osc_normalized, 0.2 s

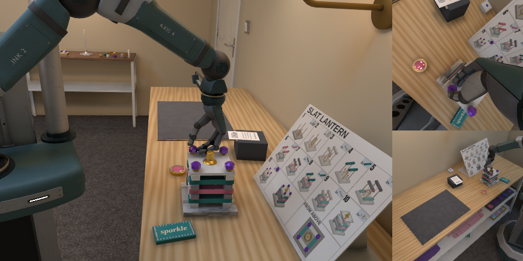R 73 522 159, -16 -58 -80, 21 77 -60, 22, tips 14 28 124, 21 64 125, 3 65 125. Base. Camera 766 121 545, -80 46 -39, 48 88 5

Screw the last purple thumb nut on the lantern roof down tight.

[-0.016, -0.002, -0.002, -0.001, -0.001, 0.369, 0.53, 0.000, 0.000, 0.000, 0.000, 0.000, 0.000, 0.000, 0.000, 0.000, 0.000, 0.000, 0.000]
